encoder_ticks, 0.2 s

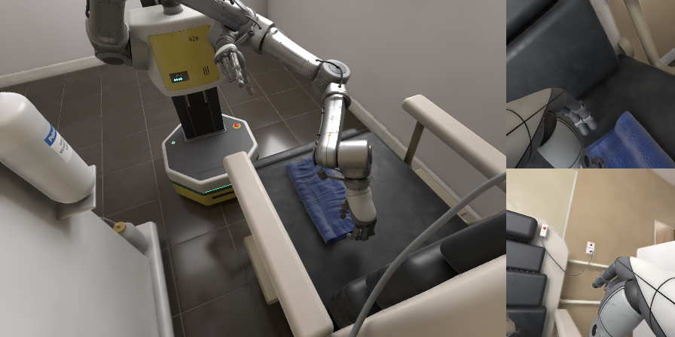R joints 137 17 -89 116 -122 112 -23, 484 121 908, 80 17 -58, 59 -44 68, 72, tips 9 -10 133, 17 109 135, 7 47 80, -11 43 72. L joints 62 48 -58 74 56 -61 39, 821 307 592, -7 0 -100, -100 3 7, 42, tips 14 -21 134, 25 -80 135, 7 -80 135, -11 -80 131. Torso joints 389. Camera 1044 -33 1299, -59 16 -79, 32 94 -5
3608,2237,1032,3373,655,3326,1785,72,9,-10,133,17,109,135,7,47,80,-11,43,72,2758,2588,1388,2885,2687,1349,2490,42,14,-21,134,25,-80,135,7,-80,135,-11,-80,131,389

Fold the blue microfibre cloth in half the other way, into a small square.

3608,2237,1032,3373,655,3326,1785,72,9,-10,133,17,112,134,6,47,80,-11,43,72,2744,2579,1385,2874,2676,1366,2490,42,14,-21,134,25,-80,135,7,-80,135,-11,-80,131,389
